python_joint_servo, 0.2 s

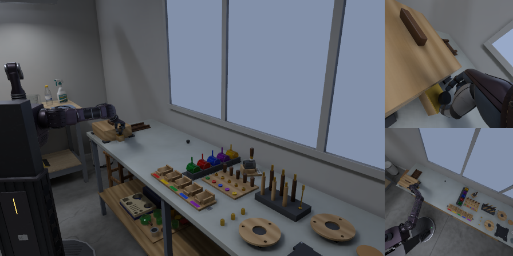R joints 83 41 -99 61 57 -58 69, 652 -331 73, 0 0 -100, 82 -57 0, 18, tips 9 18 104, 16 60 105, 5 38 58, -8 34 53, -18 34 47. Torso joints 642. Base. Camera -1334 -833 732, 95 -2 -31, -3 -100 -2
arm.servo_j([1.449, 0.724, -1.732, 1.073, 0.986, -1.005, 1.211])
arm.gripper.move(0.018)
arm.move_thumb(0.009, 0.018, 0.104)
arm.move_index(0.016, 0.060, 0.105)
arm.move_middle(0.005, 0.038, 0.058)
arm.move_ring(-0.008, 0.034, 0.053)
arm.move_little(-0.018, 0.034, 0.047)
torso.move(0.642)
base.move(0.000, 0.000, 0.000)

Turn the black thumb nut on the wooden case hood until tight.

arm.gripper.move(0.008)
arm.move_thumb(-0.004, 0.026, 0.104)
arm.move_index(0.028, 0.052, 0.105)
